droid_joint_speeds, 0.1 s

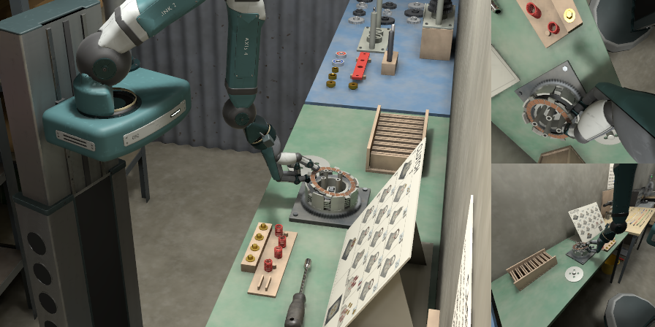R joints -45 47 137 -42 -171, 396 302 86, 75 61 -27, -27 -9 -96, 1, tips 15 35 124, 17 58 125, 7 45 63. Torso joints 774. Base. Camera 1182 -1097 1041, -50 71 -50, 83 56 -2

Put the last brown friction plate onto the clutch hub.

[0.00, 0.00, 0.00, 0.00, 0.00, 0.97, 0.000, 0.000, 0.000, 0.000, 0.000, 0.000, 0.000, 0.000, 0.000, 0.000, 0.000, 0.000, 0.00]
